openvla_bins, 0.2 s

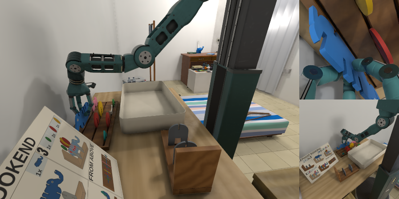R -317 66 639, 4 96 26, 60 19 -78, 1, tips 0 -6 151, 12 7 152, -5 3 151. Base. Camera 404, -2 -91 -42

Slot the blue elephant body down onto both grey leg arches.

128 124 126 128 128 128 34 128 128 128 128 128 128 128 128 128 128 128 128
